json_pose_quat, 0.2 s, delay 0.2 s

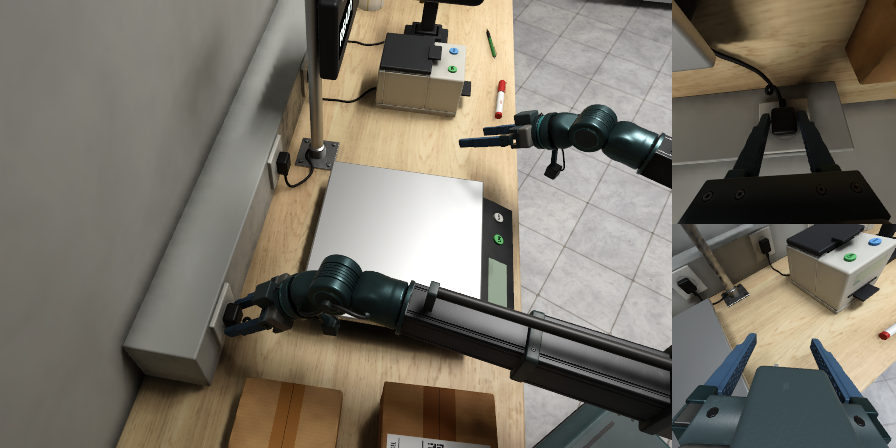R 796 71 109, 78 25 -58, 12 -96 -25, 80. L 728 685 79, 50 50 -70, -70 71 1, 41. Camera 312 773 887, 48 -34 -81, -57 -82 1
{"right": {"position": [0.796, 0.071, 0.109], "rotation": [0.141, -0.888, 0.000, -0.437], "gripper": 0.080}, "left": {"position": [0.728, 0.685, 0.079], "rotation": [0.356, -0.348, 0.854, 0.150], "gripper": 0.041}}

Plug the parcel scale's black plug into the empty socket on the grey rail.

{"right": {"position": [0.796, 0.072, 0.109]}, "left": {"position": [0.723, 0.682, 0.079], "rotation": [0.354, -0.352, 0.853, 0.152], "gripper": 0.066}}
